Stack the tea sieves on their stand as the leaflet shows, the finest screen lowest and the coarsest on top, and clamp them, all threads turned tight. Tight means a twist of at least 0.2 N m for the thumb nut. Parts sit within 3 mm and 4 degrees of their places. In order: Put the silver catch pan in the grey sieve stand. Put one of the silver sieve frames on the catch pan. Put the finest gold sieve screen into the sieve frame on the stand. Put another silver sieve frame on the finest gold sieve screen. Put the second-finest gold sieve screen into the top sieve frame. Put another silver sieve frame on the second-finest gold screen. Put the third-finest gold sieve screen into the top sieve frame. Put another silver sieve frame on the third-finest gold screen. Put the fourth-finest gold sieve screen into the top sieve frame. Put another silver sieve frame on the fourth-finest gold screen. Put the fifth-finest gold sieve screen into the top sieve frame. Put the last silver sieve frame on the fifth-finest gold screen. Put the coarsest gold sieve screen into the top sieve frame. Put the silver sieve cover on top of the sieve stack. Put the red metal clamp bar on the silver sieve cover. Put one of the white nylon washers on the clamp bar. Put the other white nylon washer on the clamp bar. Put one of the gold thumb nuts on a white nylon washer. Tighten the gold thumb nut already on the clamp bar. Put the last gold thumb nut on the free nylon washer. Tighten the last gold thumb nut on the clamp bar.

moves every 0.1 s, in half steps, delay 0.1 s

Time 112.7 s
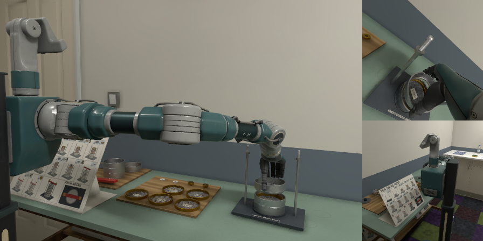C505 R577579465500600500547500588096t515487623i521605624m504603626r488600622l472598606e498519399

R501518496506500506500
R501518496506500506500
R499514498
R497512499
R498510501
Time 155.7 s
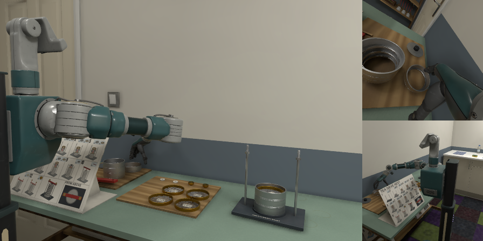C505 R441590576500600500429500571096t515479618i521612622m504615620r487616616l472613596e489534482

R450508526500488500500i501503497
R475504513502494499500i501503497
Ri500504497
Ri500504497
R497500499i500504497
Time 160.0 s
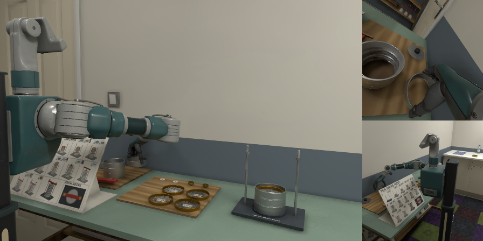C505 R444588574500600500431500573096t516487622i521601626m504601625r487598621l472597606e490534481

R590486442500524500500e550484419
R590486442500522500500e544482419
R592486441498522501500
R592486443498524501500t497534503m501486500r502493501
R592486443500524500500
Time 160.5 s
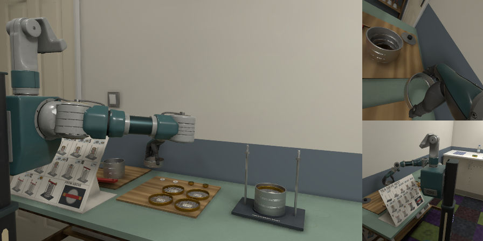C505 R469585559500600500449500586096t515487623i521601626m504601625r487599622l472597606e501530459

R592486441500522500500
R592486441500522500500
R592486441499524498500
R592486441499524498500
R591484443500524500500
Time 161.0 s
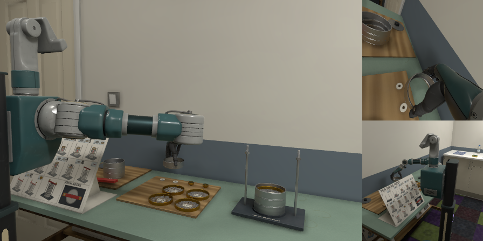C505 R494581544500600501468499595096t515487622i521600626m504601625r488599622l472597606e505527439

R591486443498524501500
R592486441498524501500
R592486441499522498500
R592486441499522498500
R592486443500524500500
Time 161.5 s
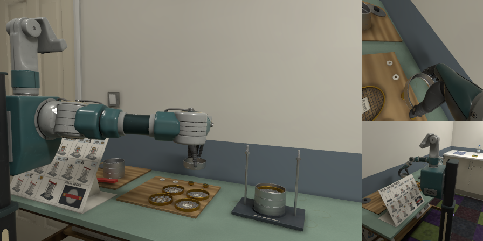C505 R516578530500600500487500599096t515487622i521600626m504601625r488599622l472597606e505525427

R592486443500524500500
R590486442500524500500t498533503
R590484442499524498500
R592484441499524498500
R592486443500522500500
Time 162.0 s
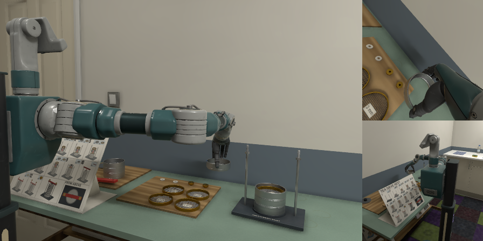C505 R541574515500600500509500600096t515487622i521600626m504601625r488599622l472597606e504522418

R592486441500522500500
R589486440499524498500
R586488437499524498500
R582490432499524498500
R577492423499522498500
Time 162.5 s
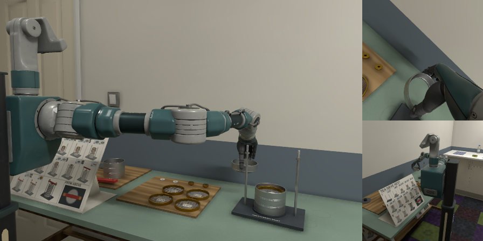C505 R565571499500600500530500595096t515487622i521600626m504601625r488599622l472597606e504522416

R563496413500520500500
R548500405500518500500t498532503r501492501
R526504402499514498500
R506508407499510498500
R493508430499506498500e484500446
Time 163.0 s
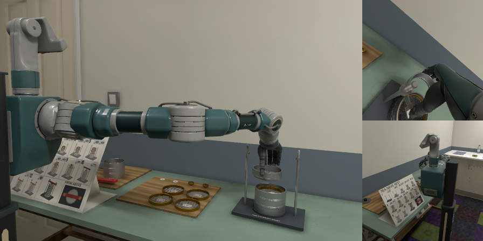C505 R579571475500600500545500589096t515487622i521600626m504601625r488599622l472597606e502519409

R489508457
R489504481
R494504487
R496502493
R496500495
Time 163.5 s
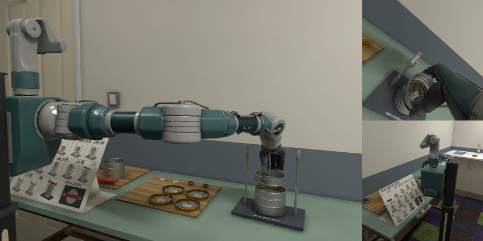C505 R577572466500600500547500589096t515487622i521600626m504601625r488599622l472597606e499519400

hold
R497500499t499531503i498480503
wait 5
R496498501
hold
hold
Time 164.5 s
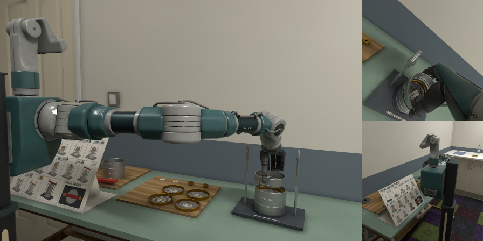C505 R577572466500600500547500589096t515487622i521600626m504601625r488599622l472597606e498519399

R498500501t498530503i499480503m501485501
hold
R498502501
R501510497
R503518497
R503518497
R501516497
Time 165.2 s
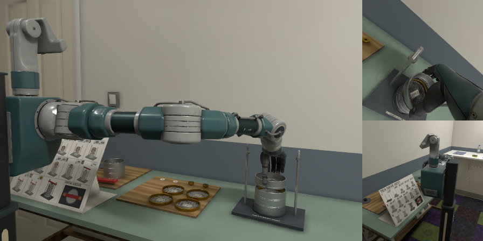C505 R578575465500600500546500589096t515487622i521600626m504601626r488599622l472597606e499519400

R499512498
R498512501
R496510499
R496508499
hold
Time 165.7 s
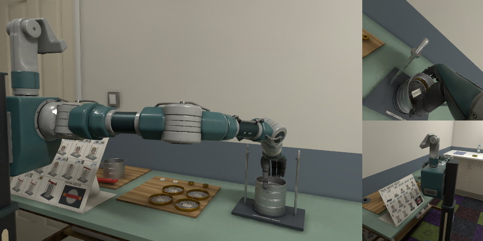C505 R578578465500600500546500589096t515487622i521600626m504601626r488599622l472597606e499519401

R497502499t497529503
hold
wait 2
R495500498
R494500496
R494500496
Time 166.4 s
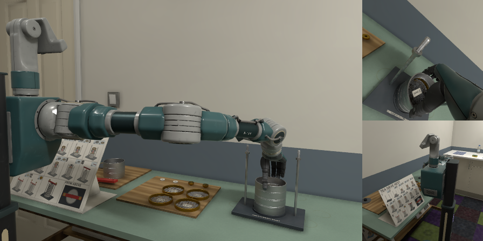C505 R577578465500600499546500589096t515487622i521600626m504601626r488599622l472597606e499519400

R494500496
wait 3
R497500499
hold
hold
R499500503t499528503
R499502504t499521504i499485503m500489501r500494501
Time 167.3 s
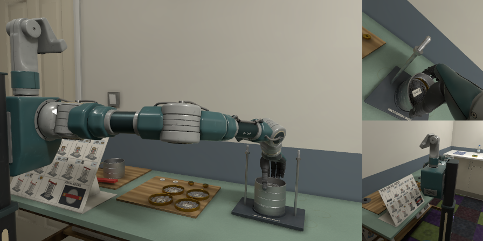C505 R577578464500600500546500589096t515487622i521600626m504601626r488599622l472597606e498519399

R499502504t499507501i500495501m500496500r500498500
Rt499500500i500501500m500501500r500501500
Rt500499500m500502500r500502500l500501499
Ri500501500m500502500r500502500l500502499
Rt500499500i500501500m500502500r500503500l500503498
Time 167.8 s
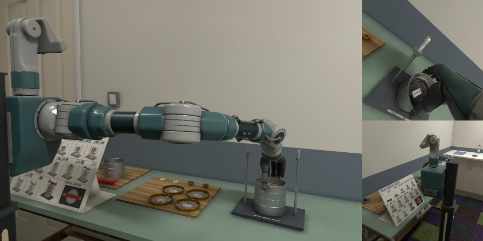C505 R577578465500600500546500589096t515483621i522603625m504603626r487600622l472596607e499519400

Rt500497499i500505498m500506498r500507500l500507497
Rt500497498i500508496m500506498r500509498l499511494
Rt500500499i499509495
Rt500502500i500506497m500502499l500506496
Ri500503498l500503498
